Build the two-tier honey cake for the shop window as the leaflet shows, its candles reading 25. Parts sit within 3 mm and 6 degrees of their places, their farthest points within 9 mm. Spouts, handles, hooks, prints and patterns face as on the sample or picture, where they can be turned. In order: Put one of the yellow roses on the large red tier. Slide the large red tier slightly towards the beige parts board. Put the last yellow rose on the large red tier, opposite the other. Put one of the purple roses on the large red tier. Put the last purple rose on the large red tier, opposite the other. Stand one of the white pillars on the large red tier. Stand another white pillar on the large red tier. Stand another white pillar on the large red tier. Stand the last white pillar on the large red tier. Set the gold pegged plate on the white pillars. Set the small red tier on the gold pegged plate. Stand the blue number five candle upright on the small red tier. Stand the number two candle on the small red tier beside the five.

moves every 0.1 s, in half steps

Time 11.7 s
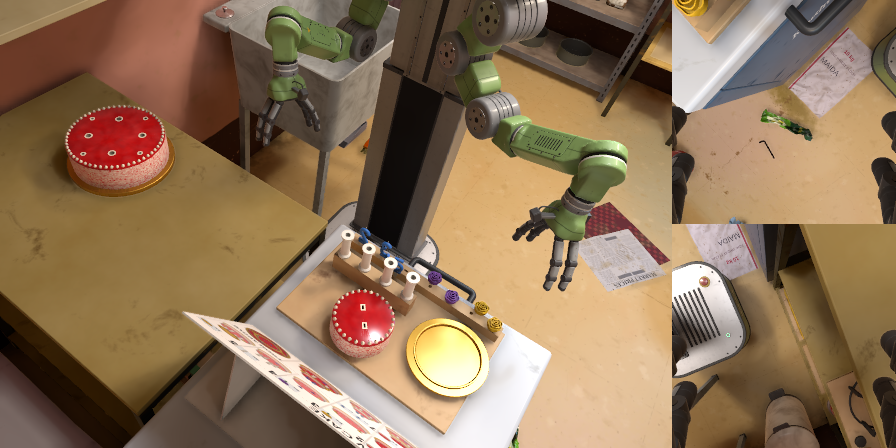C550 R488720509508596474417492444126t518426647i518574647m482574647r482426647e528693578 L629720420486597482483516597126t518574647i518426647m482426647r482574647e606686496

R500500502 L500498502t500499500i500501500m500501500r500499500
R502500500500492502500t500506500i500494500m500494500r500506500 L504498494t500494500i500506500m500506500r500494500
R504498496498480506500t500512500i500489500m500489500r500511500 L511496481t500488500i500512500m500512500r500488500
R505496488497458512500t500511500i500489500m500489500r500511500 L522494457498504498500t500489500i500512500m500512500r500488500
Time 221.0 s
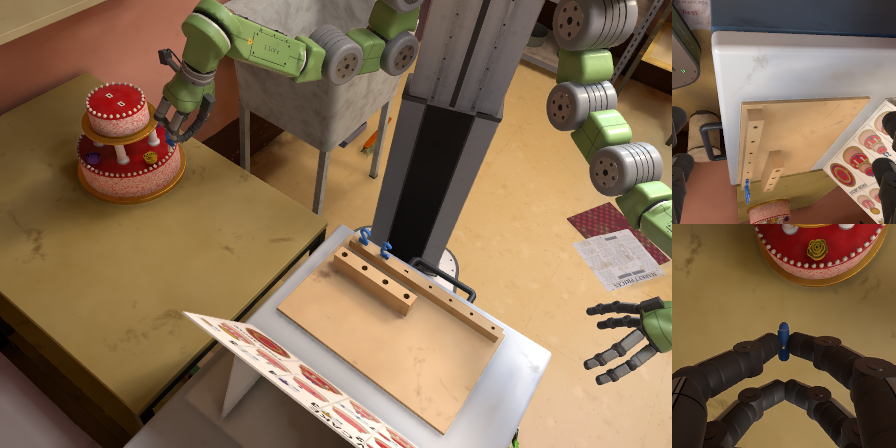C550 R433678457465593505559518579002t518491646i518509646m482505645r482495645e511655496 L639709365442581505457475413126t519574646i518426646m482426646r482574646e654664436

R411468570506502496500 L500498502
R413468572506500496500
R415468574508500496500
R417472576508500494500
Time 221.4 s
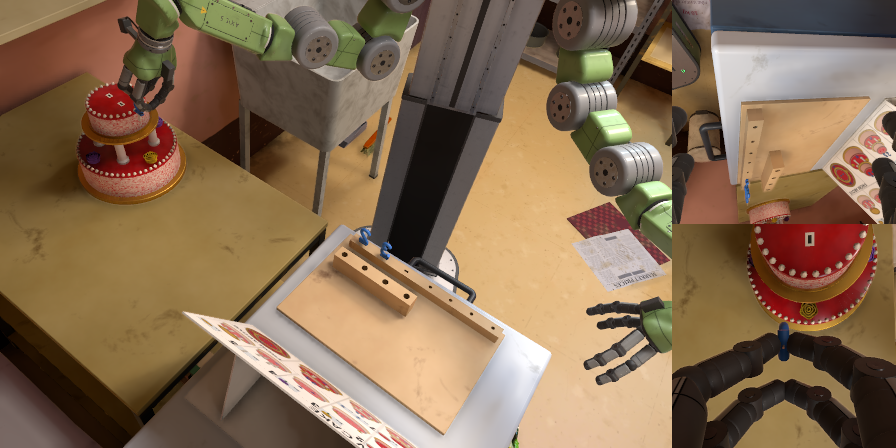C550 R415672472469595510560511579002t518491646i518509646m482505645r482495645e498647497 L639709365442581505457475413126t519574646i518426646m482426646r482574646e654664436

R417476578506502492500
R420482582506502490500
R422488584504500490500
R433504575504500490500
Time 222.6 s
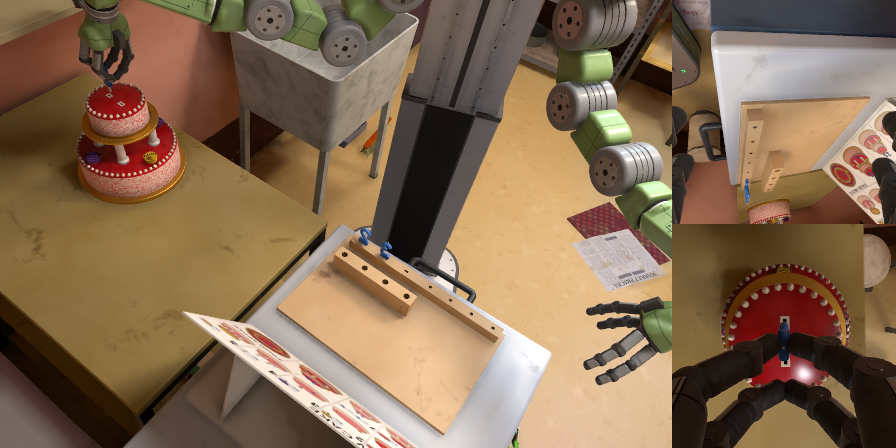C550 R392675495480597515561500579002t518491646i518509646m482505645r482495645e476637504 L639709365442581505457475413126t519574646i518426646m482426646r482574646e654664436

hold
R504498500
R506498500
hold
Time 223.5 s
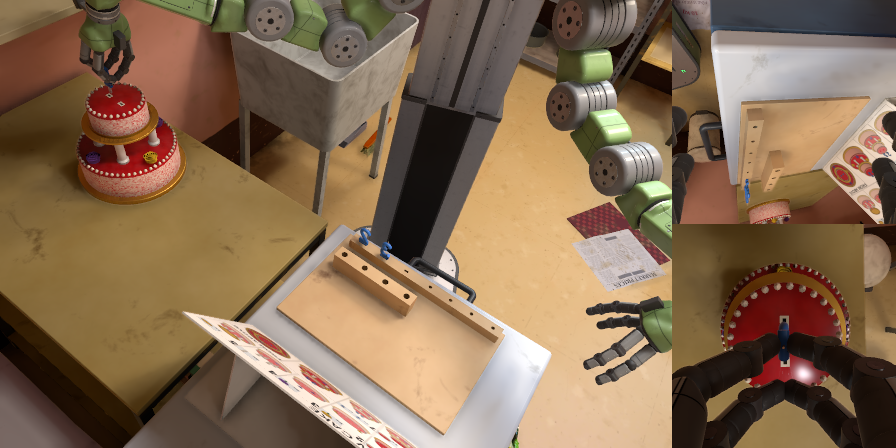C550 R392676495480597515561500579002t518491646i518509646m482505645r482495645e476637504 L639709365442581505457475413126t519574646i518426646m482426646r482574646e654664436

R491514512
R492516508
R496514506
R502512504
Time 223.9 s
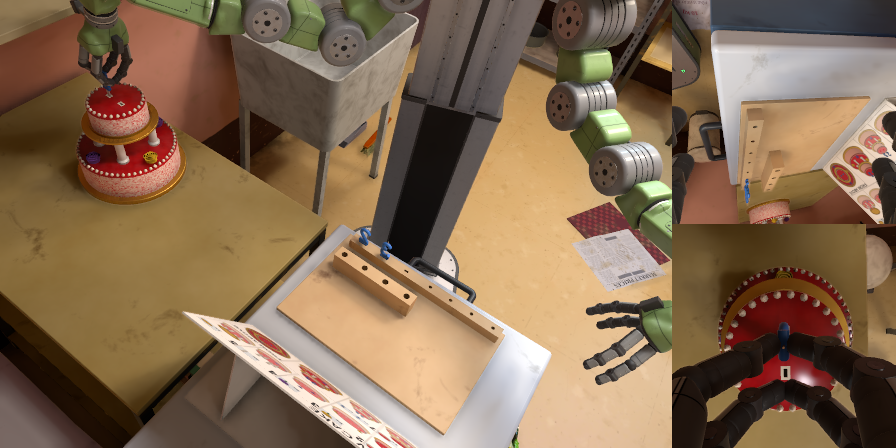C550 R390680496480597515561500579002t518491646i518509646m482505645r482495645e475638505 L639709365442581505457475413126t519574646i518426646m482426646r482574646e654664436

R504508502
hold
hold
hold
hold
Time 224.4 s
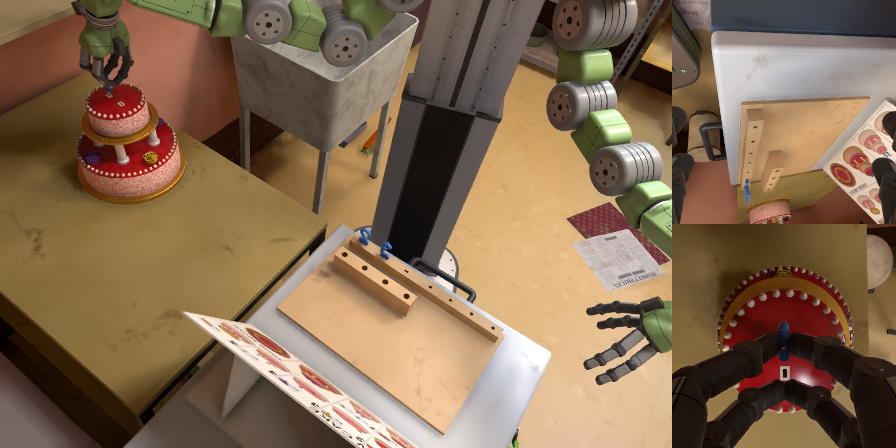C550 R390680496480597515561500579002t518491646i518509646m482505645r482495645e475639505 L639709365442581505457475413126t519574646i518426646m482426646r482574646e654664436

R500506502
R502510502
R502508502
hold
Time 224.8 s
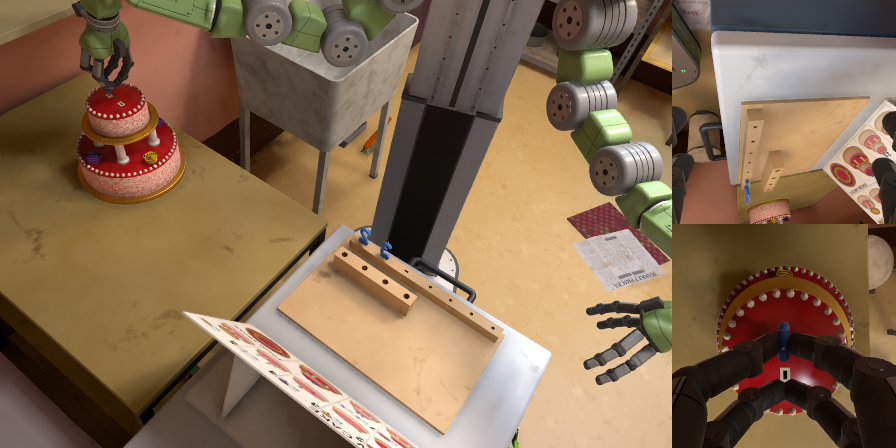C550 R390681496480597515561500579002t518491646i518509646m482505645r482495645e475640505 L639709365442581505457475413126t519574646i518426646m482426646r482574646e654664436

hold
R502514502t500524486i500465478m500470479r500530479
R502526504t500525485i500463476m500468478r500532478
R502532504
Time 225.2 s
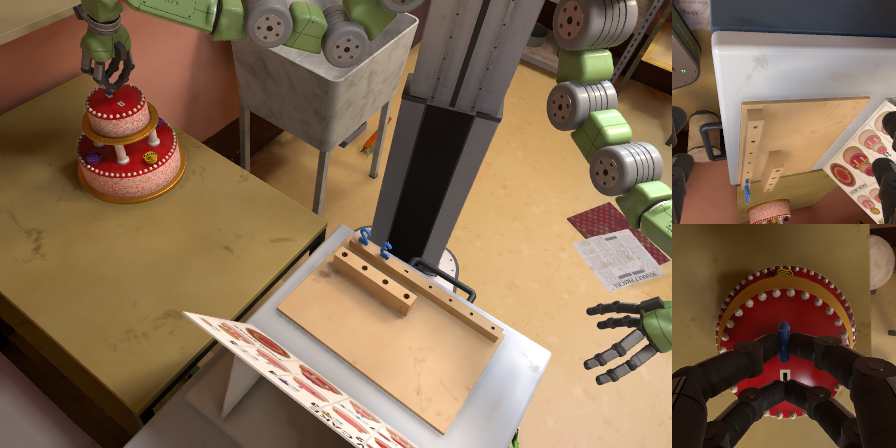C550 R390683496479597515561500579001t519492646i518509646m482505645r482495645e475641505 L639709365442581505457475413126t519574646i518426646m482426646r482574646e654664436

R500532502t500525485m500468477r500532477
R500524502
hold
R500506502
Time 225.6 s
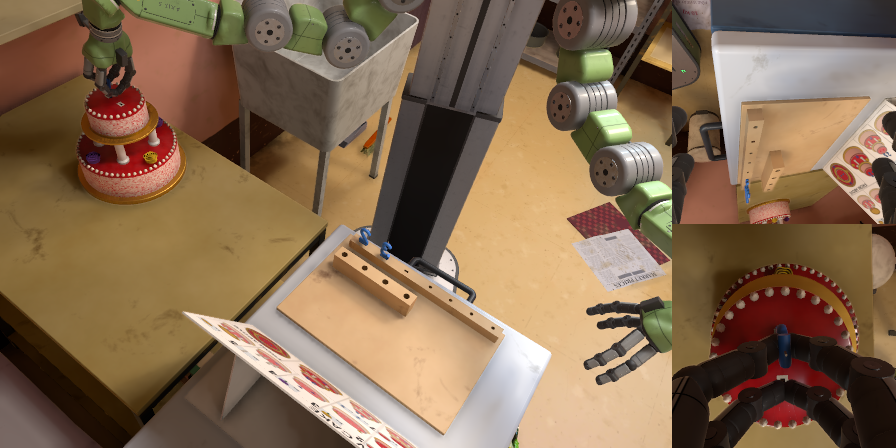C550 R390686497480597516561500579000t519495644i518506645m482505645r482495645e475643505 L639709365442581505457475413126t519574646i518426646m482426646r482574646e654664436

hold
Rt500516491i500474484m500475484r500525484
R502502500t500506498i500490496m500491496r500509496
R502500500t500499500i500501500m500501500r500499500
R500500502t500499500i500501500m500501500r500499500
R502498502t500498500i500502500m500501500r500499500
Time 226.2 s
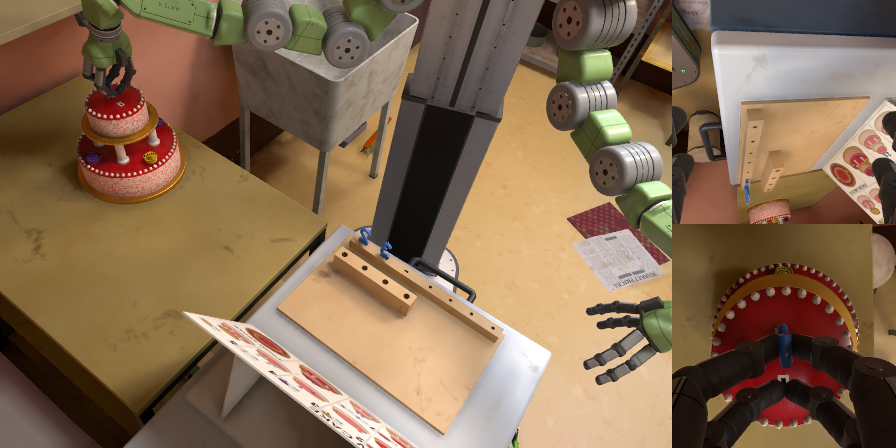C550 R390686496480597515561500579000t519494645i518508645m482507646r482493646e475643505 L639709365442581505457475413126t519574646i518426646m482426646r482574646e654664436

R502490502t500498500i500502500m500501500r500499500
R502480502t500496502i500502501m500499501r500501501
R500472504m500497501r500503501
R502472504t500498501i500501501
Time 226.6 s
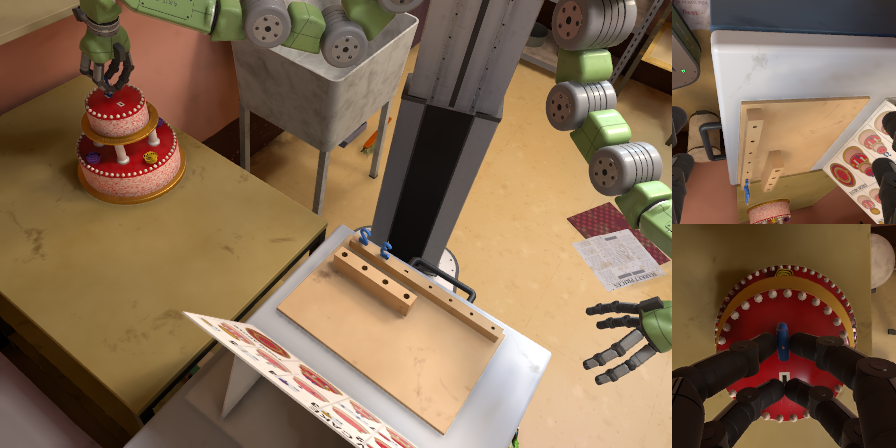C550 R390683496480597515561500579006t519489647i518511647m482507647r482493647e475641505 L639709365442581505457475413126t519574646i518426646m482426646r482574646e654664436

R502482504t500507497i500490496m500492496r500508496
R504492502t500520490i500472485m500474484r500526484
Rt500529482i500460472m500461470r500539470
Rt500528481i500462470m500459467r500541467
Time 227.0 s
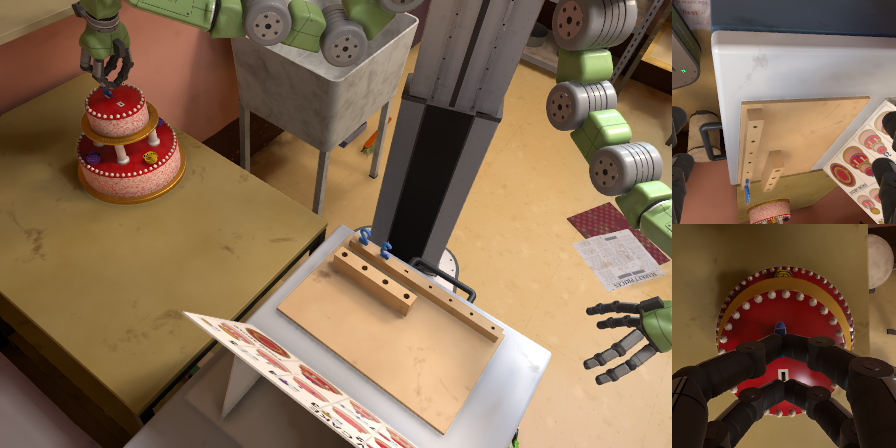C550 R390681497480597515561500579000t519495644i518504644m482505645r482495645e475640505 L639709365442581505457475413126t519574646i518426646m482426646r482574646e654664436

Rt500526483i500464472m500461469r500539469
Rt500521488i500470480m500467477r500533477
R502498502t500519489i500473482m500470480r500530480
R502500502i500472482m500469479r500531479
R502506502i500471481
R502516502t500521488i500470480m500468478r500532478
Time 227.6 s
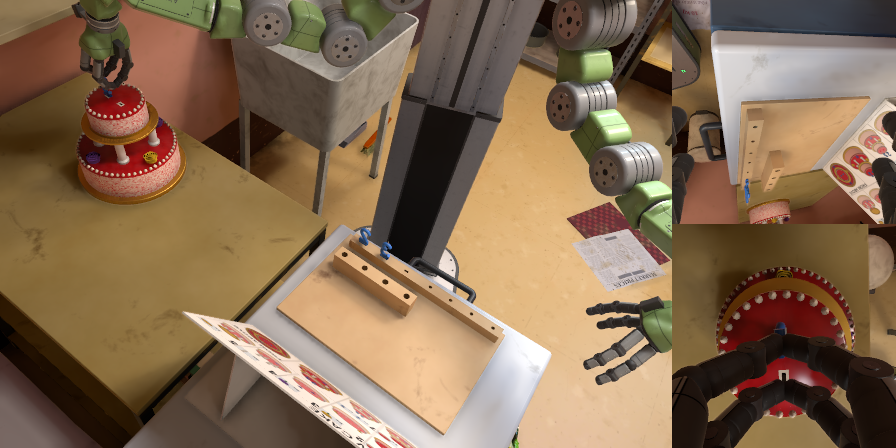C550 R390682497480597515561500579000t519495644i518504644m482505645r482495645e475640505 L639709365442581505457475413126t519574646i518426646m482426646r482574646e654664436

R502524502t500522486i500468478m500466475r500535475
R502530502t500525484i500465474m500462471r500538471
R502536502t499526482i500463471m500460468r500540468
R502542502
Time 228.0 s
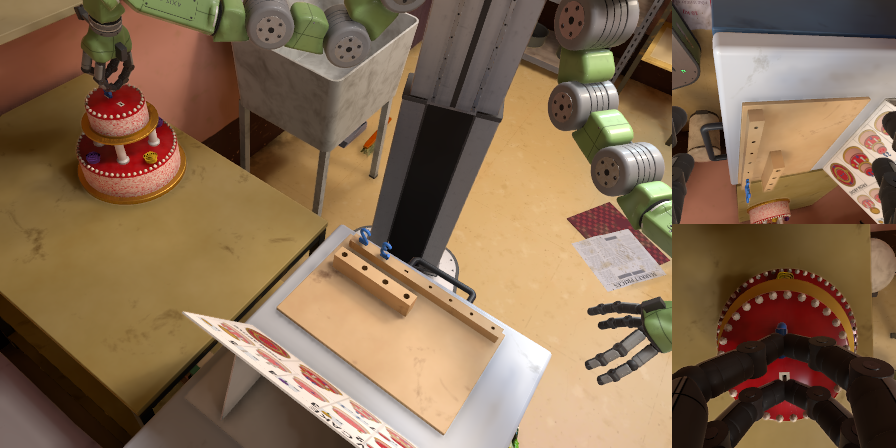C550 R390683497477596516561502579000t519495644i518505644m482505645r482495645e475642505 L640709365442581505458475413126t519574646i518426646m482426646r482574646e654664436

R500542502
Rt499497502i500499500m500497499r500504499
Rt499509496i500482491m500480489r500521489
R500540502t499519489i500469480m500467477r500533477
R500536502t499515492i500473484m500470480r500530480
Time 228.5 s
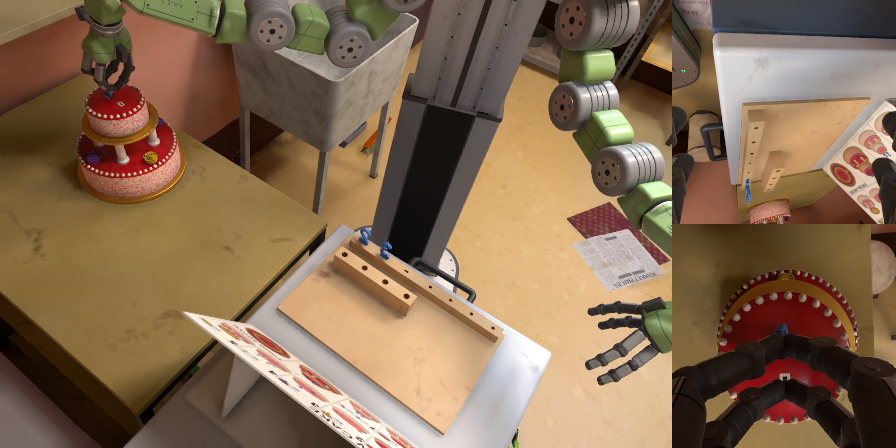C550 R390683497477596516561502579000t519495643i518505644m482505646r482495646e475643505 L640709365442581505458475413126t519574646i518426646m482426646r482574646e654664436

R500528502t499516492i500472483m500469480r500530480
R500516502r500530480
R500504502t500510495i500481489m500479487r500521487
R502496502t500497501i500499499m500498497r500502497
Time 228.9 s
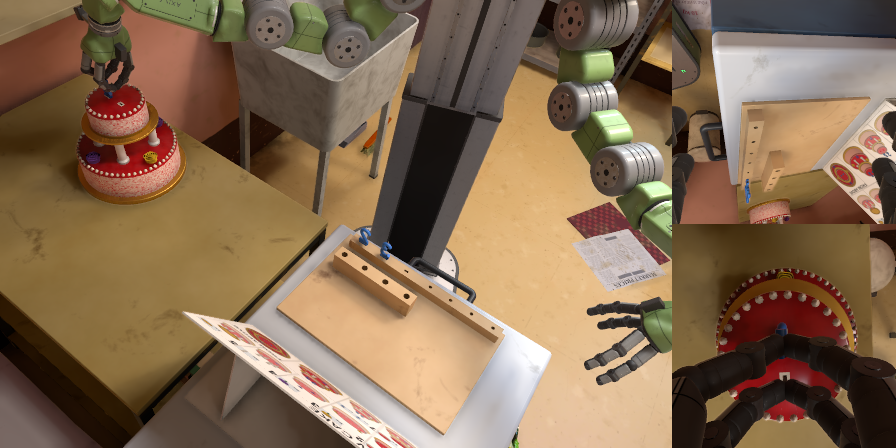C550 R390683496479596516561501579000t519495643i518505644m482505646r482495646e475642505 L639709365442581505457475413126t519574646i518426646m482426646r482574646e654664436

R502494504t500487503i500512502m500512501r500487501
Rt500487503i500514502m500513501r500486501
Rt500488503
R504496502t500496501m500506501
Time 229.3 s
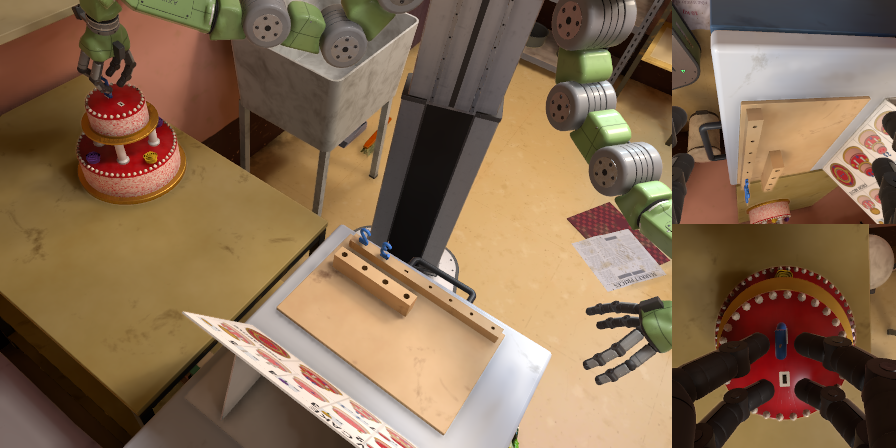C550 R390683497480597515561500579019t519482646i518517646m482516646r482483646e475641505 L639709365442581505457475413126t519574646i518426646m482426646r482574646e654664436

hold
hold
R502484502
R504466498
